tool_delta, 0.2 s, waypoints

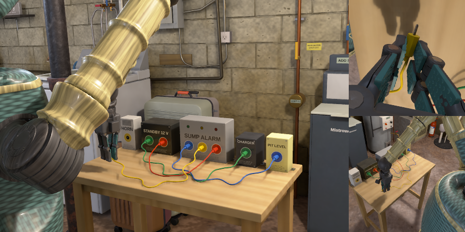R -252 448 1401, -3 100 2, 72 1 70, 13. Camera 507, -1 22 98, 100 5 0

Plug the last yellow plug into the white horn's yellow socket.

R533531488499500537487
